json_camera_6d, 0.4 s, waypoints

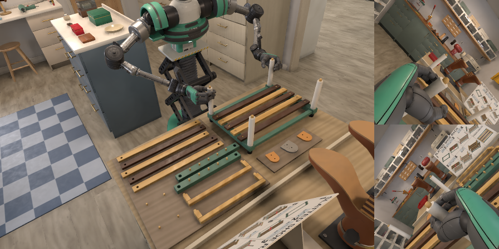R 125 -154 1194, 100 -6 -5, -1 64 -77, 0, tips 19 44 119, 23 60 122, 5 56 121, -10 42 65, -22 39 60. L 434 -303 1318, -35 66 -66, -93 -15 34, 42, tips 15 -18 124, 23 -75 125, 6 -75 125, -10 -40 66, -21 -39 60. Base. Camera 839, -11 -76 -65
{"right": {"position": [0.125, -0.154, 1.194], "rotation": [-0.079, -0.768, -0.636, -0.006, 0.638, -0.770], "gripper": 0.000, "thumb": [0.019, 0.044, 0.119], "index": [0.023, 0.060, 0.122], "middle": [0.005, 0.056, 0.121], "ring": [-0.010, 0.042, 0.065], "little": [-0.022, 0.039, 0.060]}, "left": {"position": [0.434, -0.303, 1.318], "rotation": [-0.126, -0.732, -0.670, -0.927, -0.153, 0.341], "gripper": 0.042, "thumb": [0.015, -0.018, 0.124], "index": [0.023, -0.075, 0.125], "middle": [0.006, -0.075, 0.125], "ring": [-0.010, -0.040, 0.066], "little": [-0.021, -0.039, 0.060]}, "base": [0.000, 0.000, 0.000]}

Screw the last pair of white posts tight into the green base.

{"right": {"position": [0.123, -0.154, 1.194], "rotation": [-0.083, -0.767, -0.637, -0.007, 0.639, -0.769], "gripper": 0.046, "thumb": [0.016, 0.019, 0.124], "index": [0.024, 0.080, 0.125], "middle": [0.006, 0.080, 0.125], "ring": [-0.010, 0.040, 0.066], "little": [-0.021, 0.039, 0.059]}, "left": {"position": [0.434, -0.305, 1.319], "rotation": [-0.126, -0.732, -0.669, -0.927, -0.152, 0.341], "gripper": 0.042, "thumb": [0.015, -0.018, 0.124], "index": [0.023, -0.076, 0.125], "middle": [0.006, -0.076, 0.125], "ring": [-0.010, -0.040, 0.065], "little": [-0.021, -0.039, 0.060]}, "base": [0.000, 0.000, 0.001]}
